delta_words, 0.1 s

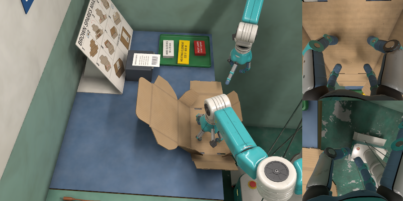R 365 982 989, 6 99 11, 82 1 -58, 16, tips 0 -15 123, 96 0 108, 0 15 123, -96 0 108. L 214 1018 699, 2 97 23, -75 17 -64, 76, tips 0 45 123, 45 0 123, 0 -44 123, -44 0 123. Base. Camera 1821, 0 77 64, 100 0 0

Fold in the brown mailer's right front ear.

R right 38 down 29 near 21 cw 3 tipright 1 open 1t500500500i500500500m500500500r499500499 L down 9 tipaway 1 open 2t500502500i500500501m500500500r500500500 B500500500
